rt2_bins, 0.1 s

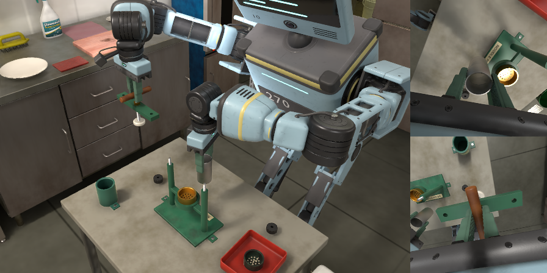R 530 -250 296, 0 -1 -100, 0 -100 1, 16. L 478 -18 158, 0 1 -100, 94 34 1, 41. Base. Camera 1035 571 857, -55 -58 -60, -73 69 0

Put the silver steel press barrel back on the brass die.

0 128 128 128 128 128 128 253 143 131 136 128 128 128 182 128 128 128
